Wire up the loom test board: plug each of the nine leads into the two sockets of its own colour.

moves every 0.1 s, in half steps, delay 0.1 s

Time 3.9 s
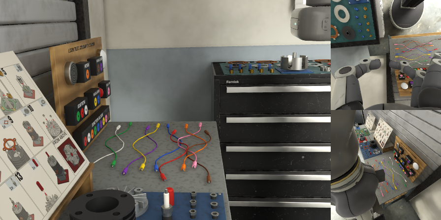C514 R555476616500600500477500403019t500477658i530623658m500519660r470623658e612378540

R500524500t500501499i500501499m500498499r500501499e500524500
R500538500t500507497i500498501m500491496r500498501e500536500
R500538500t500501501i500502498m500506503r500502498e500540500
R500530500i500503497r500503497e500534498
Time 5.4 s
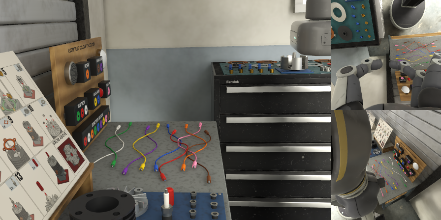C514 R555486616500600500477500403016t500479658i530623658m500518660r470623658e612387541

R494514508502504500500
R492518510504504502500
R492522510504504502500e492504506
R490524510504504500500e488504510
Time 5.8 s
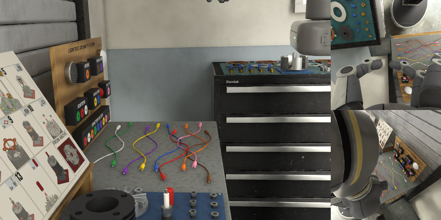C514 R553490618499600502475502403016t500479658i530623658m500518660r470623658e611388544

R486526512504504500500e490506514
R486530512504506502500e490506516
R486534512504506502500e490506516
R484536512506506502500e488506516
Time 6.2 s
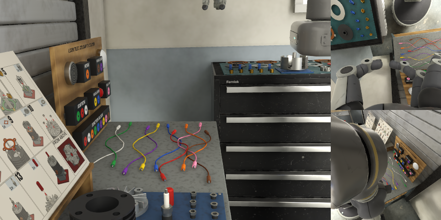C514 R551496621499600505470504405016t500479658i530623658m500518660r470623658e609389548

R480540512506506502500e486508516
R480544512506508502500e482508518
R478546512506508504500e480510518
R476548510508508504500e478510518
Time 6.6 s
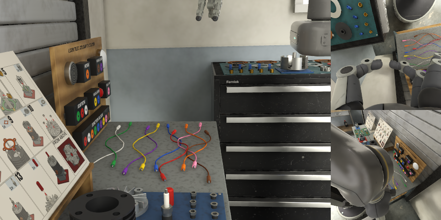C514 R546506624498600509465508407016t500479658i530623658m500518660r470623658e605392552

R476550508508508504500e476512518
R474552506508508504500e472512518
R472556504506508504500e468514518
R470558504508506504500e464516518
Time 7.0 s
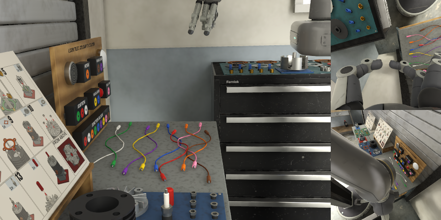C514 R541517625496599514459511410016t500479658i530623658m500518660r470623658e599395556

R470558500508508504500e464516514
R470558498508508506500e460516511
R472560496508506506500e458518509
R470560494508506506500e454520507
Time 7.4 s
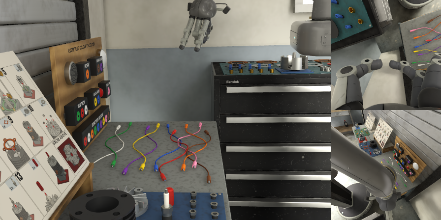C514 R534531626494598520453515413016t500479658i530623658m500518660r470623658e589399560

R470560490508506506500e452520505
R470560488508506506500e450520501
R470558486508506508500e448522497
R472556484508506508500e446522493
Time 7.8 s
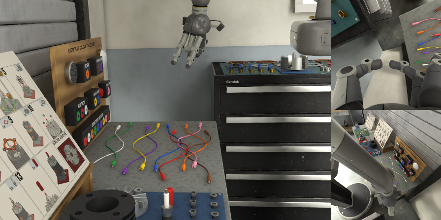C514 R527544624491596525448517416016t500479658i530623658m500518660r470623658e578404561

R474554482506504508500e444524489
R472552480506502508500e444524485
R474548480508502510500
R476546478508502510500
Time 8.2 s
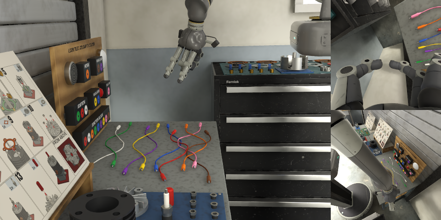C514 R521556620486594530444518419016t500479658i530623658m500518660r470623658e566409558

R476542476506502510500
R474538474504500510500
R476534474504500510500
R478530474504500512500e445528457
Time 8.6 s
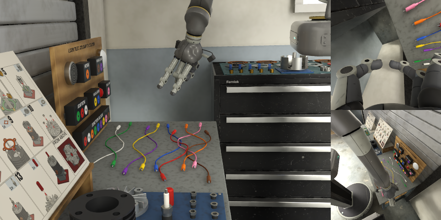C514 R515565615479592534442516420016t500479658i530623658m500518660r470623658e554415552

R478526472504498512500e445528451
R478524470502496510500e451530451
R480520472502496510500e455530449
R478514472502496512500e457528445
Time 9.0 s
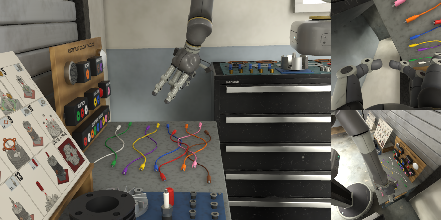C514 R510571609471589535442513419016t500479658i530623658m500518660r470623658e543422542

R478510470500496512500e461526445
R480508468500494510500e463528444
R480504470500494510500e467528440
R478500468498494510500e471528440
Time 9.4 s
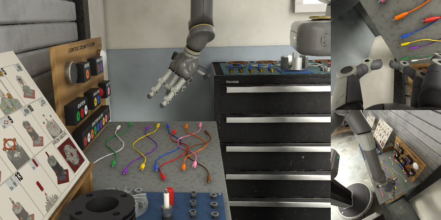C514 R505573602462586534444508417016t500479658i530623658m500518660r470623658e535427529

R480498466498492508500e475526442
R480496468498492508500e479526442
R480494468496492508500e481526442
R482492466496492508500e485526444
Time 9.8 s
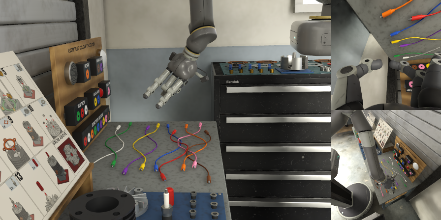C514 R500572595455584530449503414016t500479658i530623658m500518660r470623658e530433517

R482490466496494508500e489522444
R482490466496494506500e491522446
R482488468496492506500e493520450
R486488468496492506500e495520452
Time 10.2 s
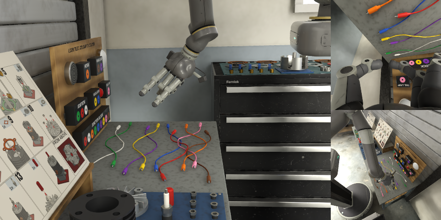C514 R496570587449583524453497412016t500479658i530623658m500518660r470623658e528438505

R488488468496492504500e497520454
R488486470496492504500e499518456
R488488472496494504500e501516460
R490490474496494502500e500514464
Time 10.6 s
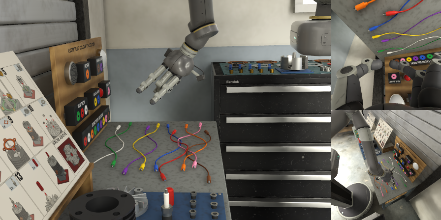C514 R493567580445582518459493409016t500479658i530623658m500518660r470623658e528442495

R490488474496494502500e502512466
R492488476496494502500e502512470
R494492478e502514474
R494492484498496502500e502508478
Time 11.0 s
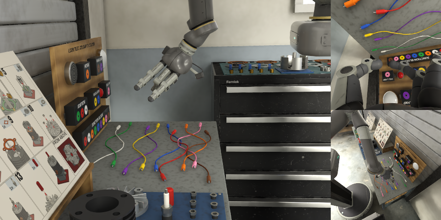C514 R491564574444582514463490408016t500479658i530623658m500518660r470623658e528444488

R494492484498496502500e502508482
R496494488e502508486
R498496490498498500500e502504490
R498498492e502504494
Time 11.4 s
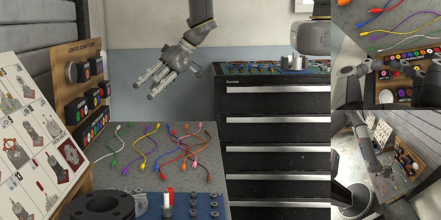C514 R490563571443581512464488407016t500479658i530623658m500518660r470623658e529446485

hold
hold
Rt500501500
R494504500t500505500m500495500
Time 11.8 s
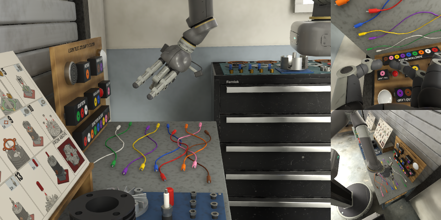C514 R490563570443581511465488407016t500480658i530623658m500518660r470623658e529446484

R486510500498498502500
R476518502492494504500t500501500m500499500
R466528506484490508500t500505498i500499500m500492496r500499500
R454536507476484512500t500501500i500502498m500499500r500502498
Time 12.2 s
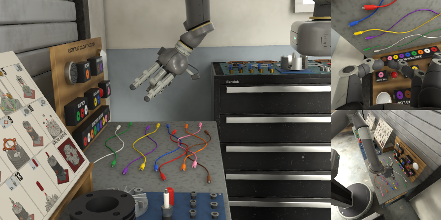C514 R485567570440580503469481407008t500483657i530623659m500514659r470623659e526448492

R444544507474478512500t500504497i500500499m500491496r500500499e469538610
R432552507484468510500t500500501i500504496m500502502r500504496e471562594
R424560505496462510500i500505496r500505496e477574572
R426558503508466508500i500503497r500503497e483574540
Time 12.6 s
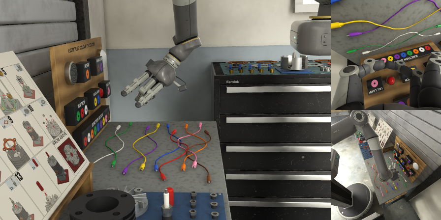C514 R470578571436574480492468405003t500485657i530620661m500511659r470620661e520460512

R436548501518472508500t500499501i500503497r500503497e488568510
R448536499518480506500i500505496r500505496e492556496
R460530499514488504500i500505496r500505496
R474520502508494504500
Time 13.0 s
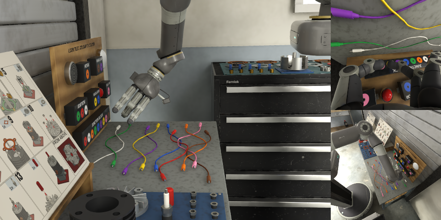C514 R458587571437574478509479403005t500484658i530621660m500513660r470621660e518472513

R484510502i500504497r500504497
R494506500500500500500
R498502500
hold
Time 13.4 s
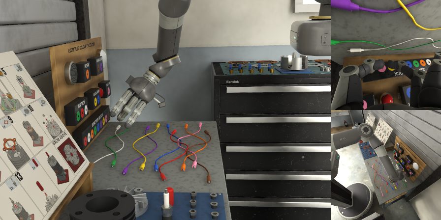C514 R456589571437574478511480403005t500484658i530624658m500513660r470624658e518474513

hold
R494504500
R486510500
R476518502
R468524504
